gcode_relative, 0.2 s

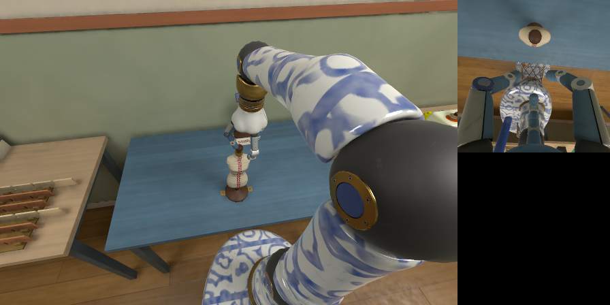R 392 28 380, 0 0 -100, -40 -92 0, 47, tips 0 -32 147, 28 16 147, -27 16 147. Base. Camera 17 139 803, 65 -10 -76, -15 -99 0

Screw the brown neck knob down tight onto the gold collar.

M2
